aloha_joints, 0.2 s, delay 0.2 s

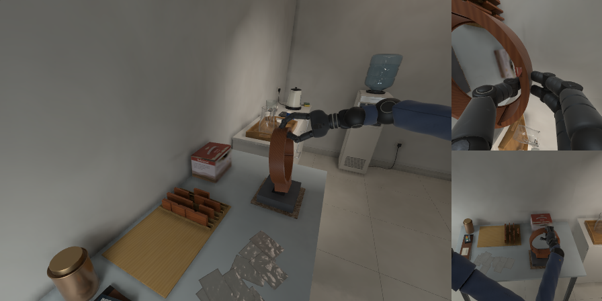R joints -50 34 64 99 -31 4 65, 350 -1006 346, 88 -33 -34, 25 -30 92, 9, tips 0 -15 177, 15 16 177, -15 17 177. Torso joints 912. Base. Camera 509 -146 657, 11 -89 -45, -99 -12 0
[-0.880, 0.596, 1.117, 1.726, -0.533, 0.066, 1.139, 0.06, 0.000, -0.015, 0.177, 0.015, 0.016, 0.177, -0.015, 0.017, 0.177, 0.912, 0.000, 0.000, 0.000]

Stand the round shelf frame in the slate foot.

[-0.875, 0.603, 1.101, 1.717, -0.532, 0.047, 1.133, 0.00, 0.000, 0.003, 0.168, 0.015, 0.011, 0.175, -0.015, 0.007, 0.174, 0.912, 0.000, 0.000, 0.000]
